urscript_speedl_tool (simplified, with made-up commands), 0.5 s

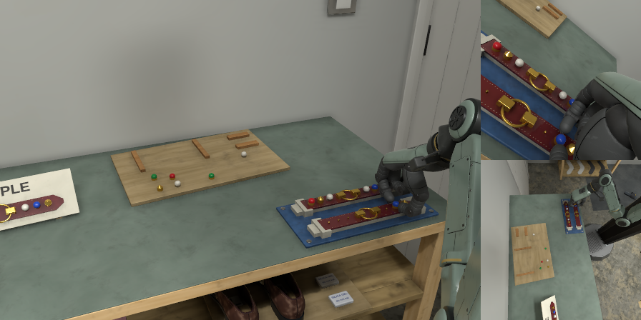R 312 525 766, 0 100 0, -35 0 94, 9, tips 22 36 129, 24 75 131, 8 52 86, -13 49 76. Base. Camera 1393, 0 48 88, 100 1 0

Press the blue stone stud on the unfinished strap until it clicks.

speedl(in_tool([0.002, -0.011, -0.024, 0.00, 0.00, 0.00]), a=5)
rq_move(237)
set_thumb([0.000, 0.000, 0.000])
set_index([0.000, 0.000, -0.002])
set_middle([0.000, 0.000, 0.002])
set_ring([0.000, 0.000, 0.002])
set_base([0.000, 0.000, 0.000])
